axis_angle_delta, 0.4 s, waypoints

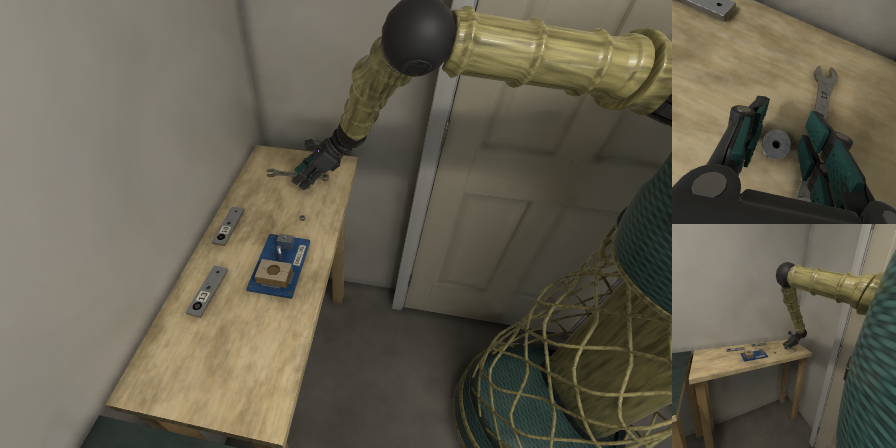R 733 -669 38, 63 -21 -74, -33 -95 -1, 44. Base. Camera 849 262 819, -16 -66 -73, -97 24 -1

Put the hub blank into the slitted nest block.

position: 0.0 0.1 0.0; gripper: 2.0
